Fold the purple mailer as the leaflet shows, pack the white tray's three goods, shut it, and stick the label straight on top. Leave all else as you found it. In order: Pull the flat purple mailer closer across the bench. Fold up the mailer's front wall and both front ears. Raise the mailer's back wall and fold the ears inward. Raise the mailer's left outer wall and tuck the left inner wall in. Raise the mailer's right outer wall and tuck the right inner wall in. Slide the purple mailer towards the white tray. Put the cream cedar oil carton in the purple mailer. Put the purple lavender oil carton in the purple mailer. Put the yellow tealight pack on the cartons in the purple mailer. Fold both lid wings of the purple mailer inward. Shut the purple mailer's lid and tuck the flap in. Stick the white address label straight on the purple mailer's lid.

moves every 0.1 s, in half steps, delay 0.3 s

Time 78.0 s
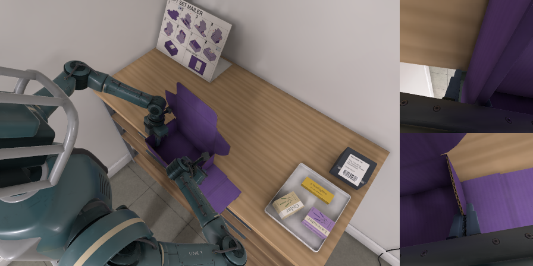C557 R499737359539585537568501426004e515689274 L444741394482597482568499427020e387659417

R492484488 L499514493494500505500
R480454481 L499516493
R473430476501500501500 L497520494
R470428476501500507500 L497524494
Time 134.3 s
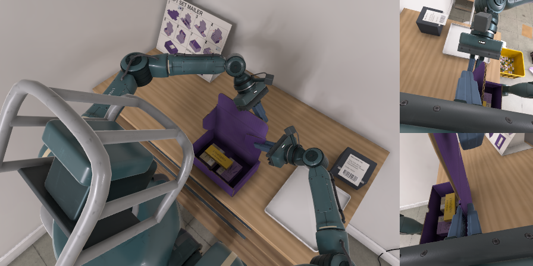C557 R547697368436550558567499574006e574668261 L547673372549574454432500427000e446635398

R492502488515502487500 L449528447500496500500e457494512
R489504485521504484500 L446542444500490503500e458496511
R485506481527504479500 L443558441500484503500e457492509
R483510478531504475500 L446572444500478503500
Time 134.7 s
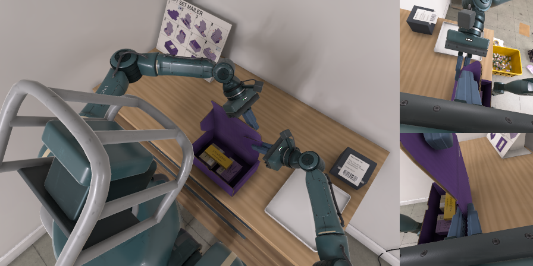C557 R544697365439551561565489575007e574669256 L539674364550574455432501427000e437634401

R480514475534502469500e498504448 L451582450498472504500
R478518476534502469500e495504450 L461588460498466504500
R478520476535500471500e492508453 L469590472498464504500
R480522478534500472500e489512458 L478588482498464504500
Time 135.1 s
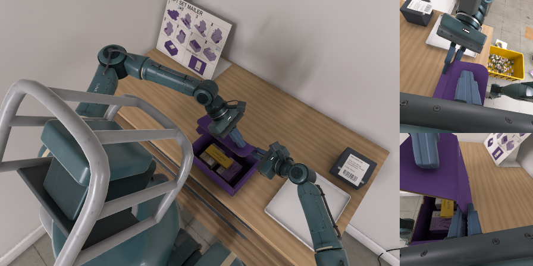C557 R540699361449548571562462569006e574670246 L528685353556574462443501418000e430631403

R483520481532502473500 L488582492498464504500
R485520484531502475500 L496570498500466503500
R482518484528500477500 L500558500501472501500
R482518484524498481500 L501552504501480501500
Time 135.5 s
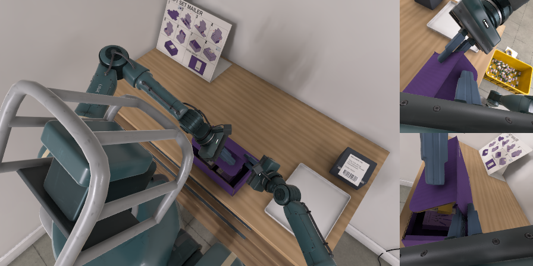C557 R536705356461539583547430554007e572672237 L522702346564574478467500405000e431639403

R481516485522498483500 L500548506501486501500
R481516488521498484500e503498497 L496542504
R481518488521496484500e511482509 L492538500503494503500
R481520488519496483500e511486512 L487534495503498503500
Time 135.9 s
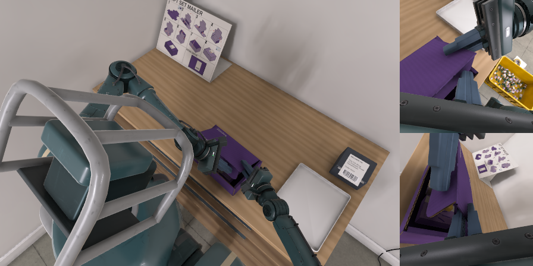C557 R534709354467531589535416542006e569676233 L521710345567573485479499402000e432651402

R481522488519496483500e502500509 L482530489501502501500
R483518491515496487500e500504508 L486522491501504501500
R487512495e500502506 L494510497
Re500500503 L490492504503506500500
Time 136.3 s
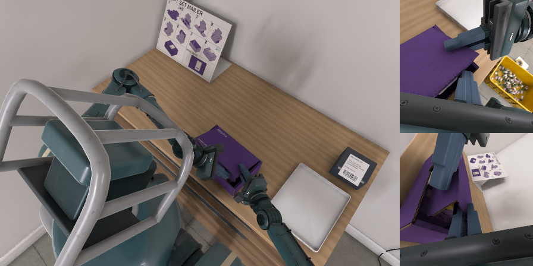C557 R533714352471519594521406525006e570675234 L518717342566574486480499402000e432656401

L470470508503516500500
L458456516501526501500
L462448526500530500500
L476450533500530500500
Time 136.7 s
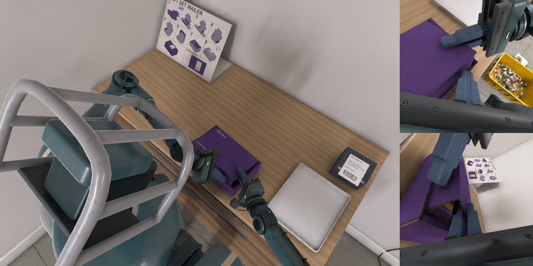C557 R532714351471516594518404522006e570675234 L515716341565574484476500403000e429653402

L488454535501526501500
L495460537501522501500
L502474538500522500500e488442492
L511492544500522500500e486500499
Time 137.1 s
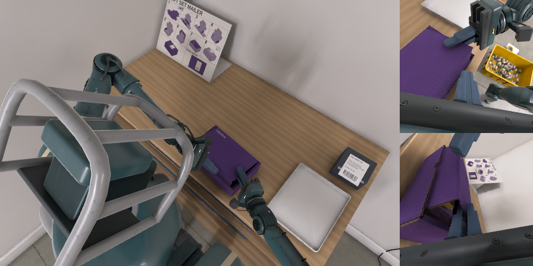C557 R531714351471516594518404522006e570675235 L508706347560574471456500410000e420633404

L515508546500524500500e483548508
L516518550500528500500
L516524550500528500500
L511518533500520500500
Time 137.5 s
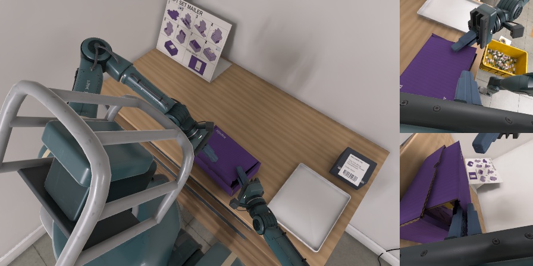C557 R531715351470516594518404522006e570675234 L510702356554574461441500419000e417630403

hold
hold
hold
R499506499497500500513 L499512499500506500500
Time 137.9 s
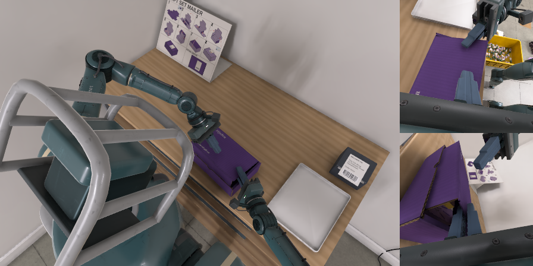C557 R531715351470516594518404522006e570675235 L512706364548574454430500428000e417639404

R500504497 L497524500500514500500
R505504490497502500500 L497520500
R516498482499506499500
R530500467497510497500e496488463
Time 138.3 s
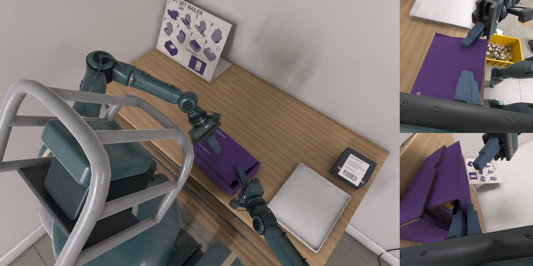C557 R531715351470517594518404523015e570676234 L512708363546574451427500431000e418641404

R540500455497514497500e495480450
R551500446496520496500e492474440
R555498439496522496510 L500504500
R556488425497516500500 L497516497
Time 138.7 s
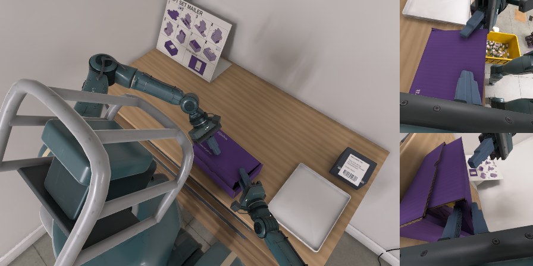C557 R537715345477519595518404523020e569673227 L512709363545574451426500433000e418642404

R559474419499510511500 L495530494
R573468450498516542500 L492536491
R588468487497526571500 L492538491e504516499
R600470515496534590500 L495536494e503510500
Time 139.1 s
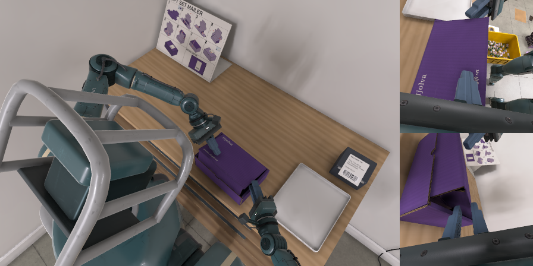C557 R548712330488521597522405523019e567662213 L511712363545574451426500433000e418644404

R605470524494538600500 L496530498e507510499
R605472526494540603500 L496526498
R604474525495540605500 L497522500
R600482520498542602500 L499516499
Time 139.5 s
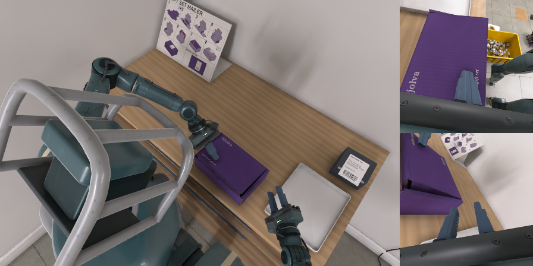C557 R568706330498520598575435515030e568656212 L510719362545574451426500433000e419646404

R598486516501544602500 L503506500
R591496512505548601500 L517502504
R587502507507550597500e509500519 L534502507
R576510501509548587500 L539502508
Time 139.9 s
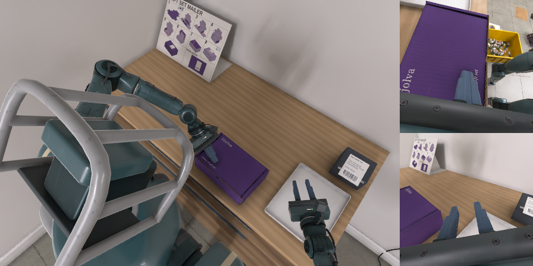C557 R587701334509524597600494492030e571654216 L510722361545574451426500433000e420648404

R568510498510546577500 L536502507
R565516495510546577500e513480523 L536502507
R573518494510552583500 L541502509
R577520492511556590500 L545502511
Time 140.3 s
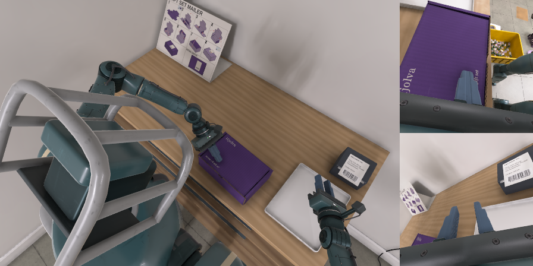C557 R604702335524529593574557463030e572654219 L515722363545575451426500433000e425650403

R575522491513558591500 L543502509
R561518493509548575500 L536502507
R534508496505526541500e510466529 L521502505
Re505482514
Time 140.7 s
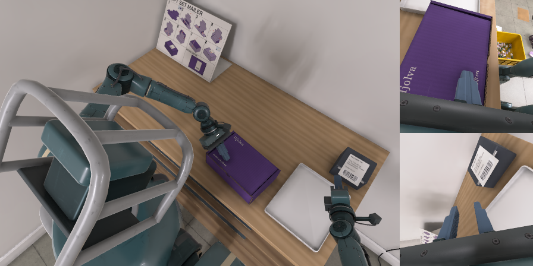C557 R618705334535540585511588454030e576647227 L523722364545575451426500433000e432651402

R499502499500502500500 Le503496500
hold
hold
L503502500500500500500
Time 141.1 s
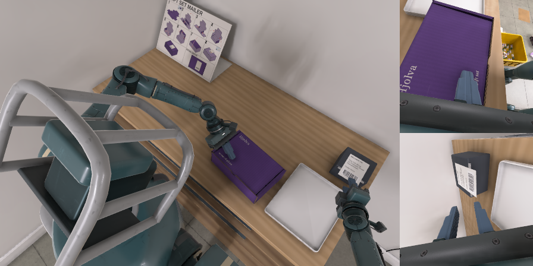C557 R624707333537547580480588458030e577642231 L527722365545575451426500433000e434652402

hold
hold
R501508507504498499500
R502516509510498496500
R504520507512500495500
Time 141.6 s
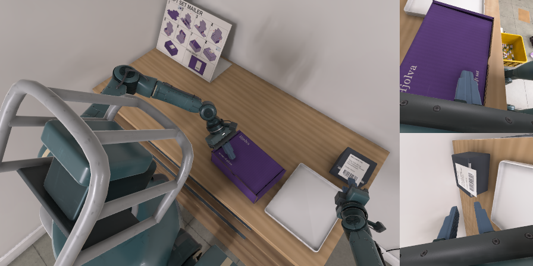C557 R624707333538547580480588457030e577642231 L527722365545574451426500433000e434652402

R507516507512500495500
R505514509512500495500
R504516510512498495500
R505514509512500495500
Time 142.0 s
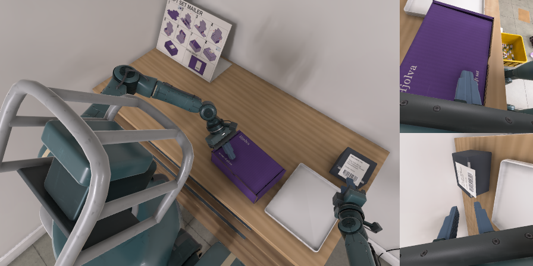C557 R625710335538540583483592464030e576654229 L527722365545574451426500433000e434652402

R505514512512500495500
R507514507513500494500e449610500
R511520501512502495500e443608509
R513516499512502495500e445590517
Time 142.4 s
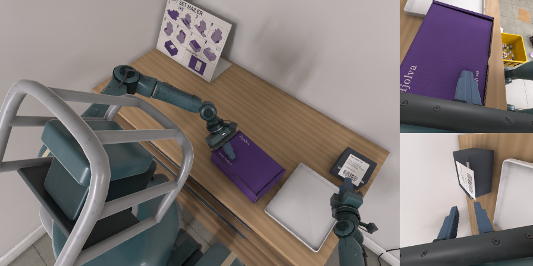C557 R626713338539531587488595472030e570671228 L527722365545574451426500433000e434652402

R511514501512502495500
R510514502512502495500
R510516505513502494500
R516518515515500492500
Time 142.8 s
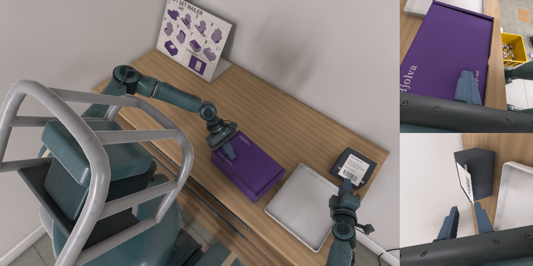C557 R627717337541523588490597479030e559690231 L527722365545574451426500433000e434652402

R523524525516500494500
R525516531513500494500
R524510529
R524502527
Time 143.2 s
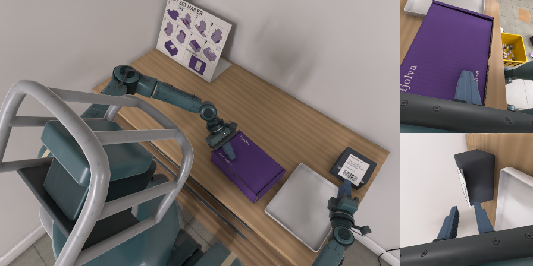C557 R631721339542512590495599489030e550702243 L527722365545574451426500433000e434652402

R522500524500500500470
R515502516
hold
hold
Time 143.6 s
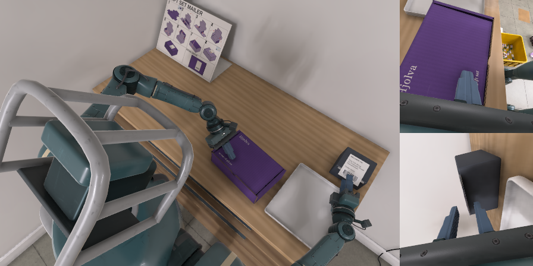C557 R635722345542509590496600492029e551701255 L527722365545574451426500433000e434652402

hold
hold
hold
hold
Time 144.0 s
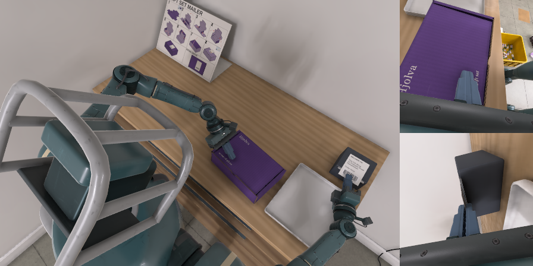C557 R636722346542509590496600492000e552700257 L527722365545574451426500433000e434652402

hold
hold
hold
hold
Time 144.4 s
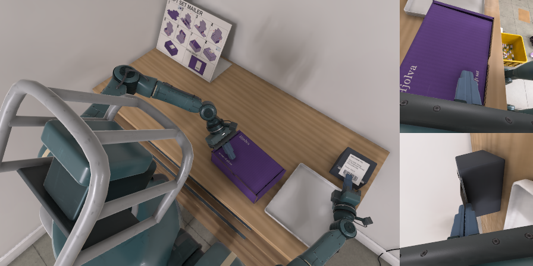C557 R636722346542509590496600492000e552700257 L527722365545574451426500433000e434652402

R495482491
R487460480
R473442468
R460440458
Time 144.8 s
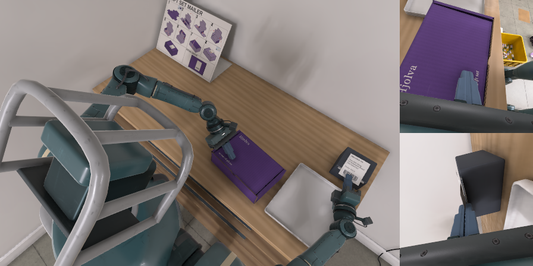C557 R635720345542509590496600492000e551701255 L527722365545574450426500433000e434652402

R437450457
R414466456503498500500e489478386 L501498499
R393480457503494500500e478476390 L503480500
R380488457500492500500e468476399 L507462502
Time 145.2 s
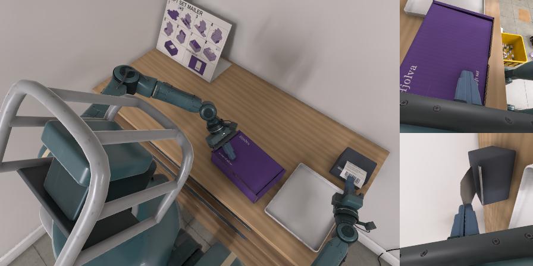C557 R627710337542510590496600491000e551699235 L527722365545574451426500433000e434652402

R375490457500492500500e461478409 L514456512501502501500
R376492459503494500500 L523468522504502504500
R380494469503496500500e462476432 L534482534508502506500
R384494479501496499500e474472448 L540492544510502508500
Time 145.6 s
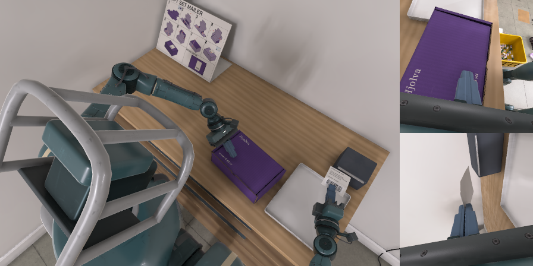C557 R603707328538510592496600491000e546693212 L528716366544575451426500433000e435648402

R388496499e496474471 L544496552510504508500
R394498518500502500500e507490496 L542498549510504508500
R400500539500506500500 L525498531
R404504555500510500500
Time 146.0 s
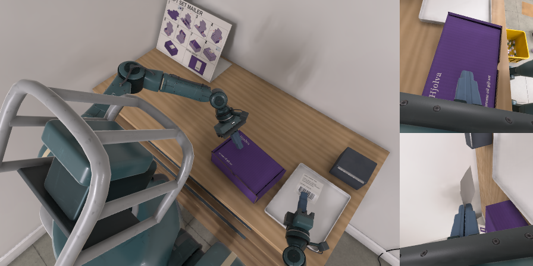C557 R575706325536509593497600492000e542687201 L537713376539580455424500435000e443647399

R408506568500510500500
R412506572499512499500 L500502500
R421506571499512499500
R432508567500514500500
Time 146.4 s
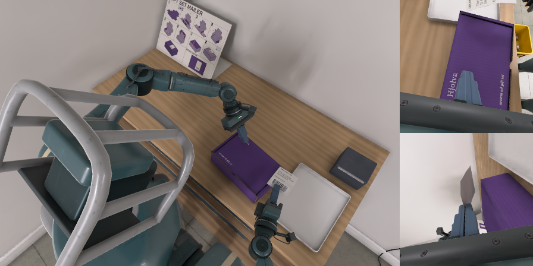C557 R556707336543509590496600492000e541695210 L539713379537582456424500435000e447647398

R440512562500516500500
R448510556500516500500
R469506534500510500500
R489502512
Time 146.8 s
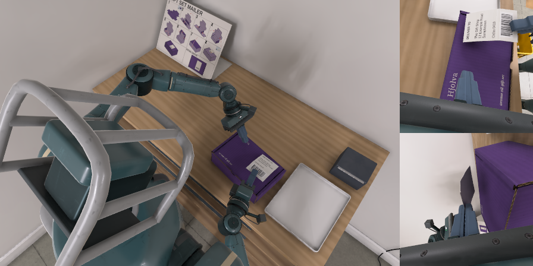C557 R543709349551509585495600492000e529711228 L539713379538582456424500435000e447647398

hold
hold
hold
R500500500
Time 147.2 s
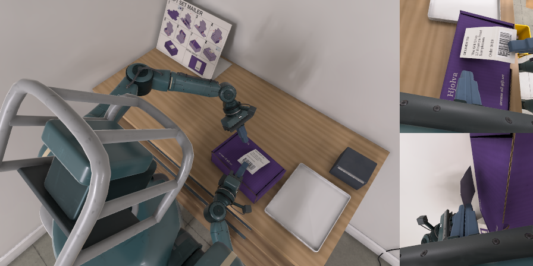C557 R539710353555509583495600493000e523714234 L539713379538582456424500435000e447647398

R500506500
R500516500
R500524500 L511504488
R500526500 L529512466
R500526500 L542518448e545508478
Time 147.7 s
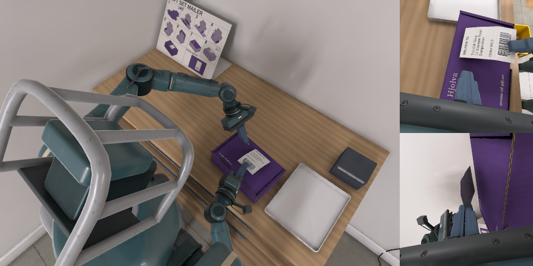C557 R539711353555509583495600493000e523714234 L539713379538582456424500435000e447647398

R500528500 L547520444e554504473
R499522499 L541522452e547512474
L532528463e538518476
L520530477500500500500
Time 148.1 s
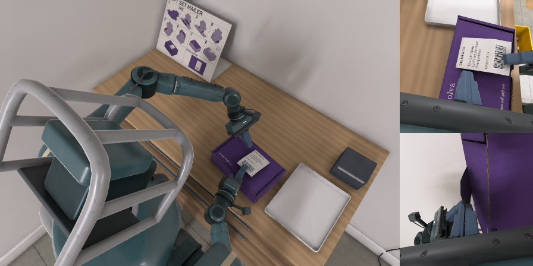C557 R539716353555509583495600493000e522715233 L546716372537582456424500435000e455648394

L509528489
R501498501500500500514 L503520497
R500496500
R500496500
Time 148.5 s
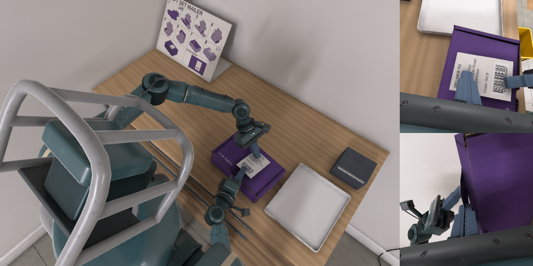C557 R539718353555509583495600492000e522715233 L551721365537582456424500435000e461651390

R501500501
R496500493
R487498480
R480496469 L500508500
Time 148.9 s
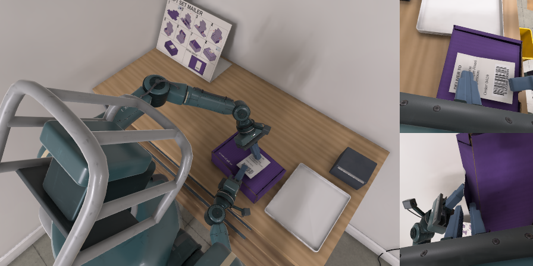C557 R539717353555509583495600493014e522714233 L551721365538581456424500435000e461652390

R480494466 L499492499
R496488463500496500500 L485486487
R520478457500488500500 L461488466
R542468454500480500500 L452506462
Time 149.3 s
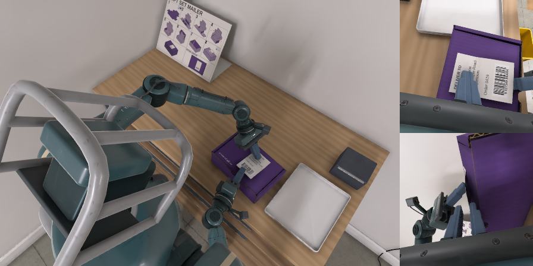C557 R536717347555509583495600492014e520714228 L551721365537582456424500436000e460651390

R552466453500478500500 L471522477e484496509
R556466457499478501540 L492524494
R561468463499480501540 L500514500
R569468469496480501540 L500506500
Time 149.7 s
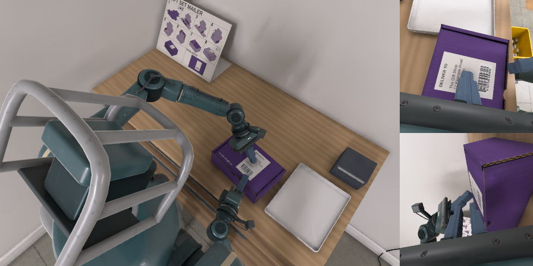C557 R542711338545509589496600492014e533704216 L544721359537582456424500435000e455649394

R573468474494482503540 L499492499
R575466475494482503540 L485484487
R575466475496482501540 L459488467
R573468474494482500540 L452506462e481476512
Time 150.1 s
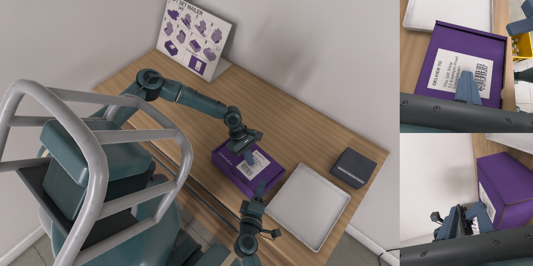C557 R556704331531512594496599488044e549685206 L544721358537582456424500435000e455648394

R573468474493482501540 L471522477e493492504
R560476480496486501539 L493522493e501510499
R532488490499494501500 L501514499
R509498498
